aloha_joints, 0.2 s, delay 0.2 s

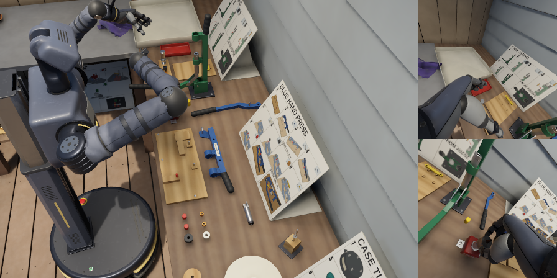R joints 108 -2 -96 104 73 -96 117, 433 103 113, -1 0 -100, 98 -20 -1, 12, tips 16 28 124, 16 66 125, 6 44 68, -10 40 60, -21 40 55. L joints -14 69 58 139 66 -95 110, 412 412 259, 68 -41 -61, -42 -90 13, 96, tips 15 12 123, 21 -106 124, 4 -106 125, -13 -107 122, -28 -104 102. Torso joints 612. Base. Camera 217 -1043 1172, 21 62 -75, 95 -31 1
[-0.237, 1.209, 1.019, 2.425, 1.151, -1.658, 1.928, 1.00, 0.015, 0.012, 0.123, 0.021, -0.106, 0.124, 0.004, -0.106, 0.125, -0.013, -0.107, 0.122, -0.028, -0.104, 0.102, 1.880, -0.039, -1.679, 1.818, 1.274, -1.677, 2.037, 0.13, 0.016, 0.028, 0.124, 0.016, 0.066, 0.125, 0.006, 0.044, 0.068, -0.010, 0.040, 0.060, -0.021, 0.040, 0.055, 0.612, 0.000, 0.000, 0.000]

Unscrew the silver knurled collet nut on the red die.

[-0.236, 1.212, 1.018, 2.424, 1.151, -1.658, 1.930, 1.00, 0.015, 0.012, 0.123, 0.021, -0.106, 0.124, 0.004, -0.106, 0.125, -0.013, -0.107, 0.122, -0.028, -0.104, 0.102, 1.818, 0.225, -1.653, 1.977, 1.172, -1.196, 1.249, 0.00, 0.016, 0.045, 0.119, 0.018, 0.050, 0.120, 0.007, 0.044, 0.064, -0.010, 0.041, 0.057, -0.021, 0.040, 0.052, 0.612, 0.000, 0.000, 0.000]
